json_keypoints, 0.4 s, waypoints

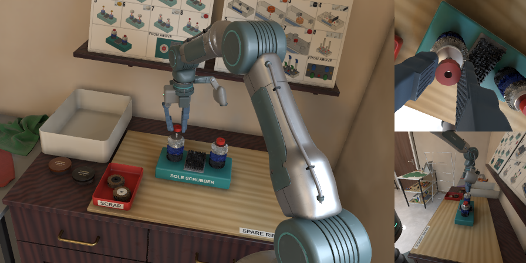R 642 264 195, 1 -6 -100, 16 -99 6, 27. Camera -409 270 855, 84 -5 -54, 1 -99 11
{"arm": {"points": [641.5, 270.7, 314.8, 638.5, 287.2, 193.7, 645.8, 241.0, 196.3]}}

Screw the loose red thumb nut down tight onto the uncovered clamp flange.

{"arm": {"points": [640.8, 271.2, 310.4, 640.4, 274.9, 190.0, 643.6, 254.8, 191.1]}}
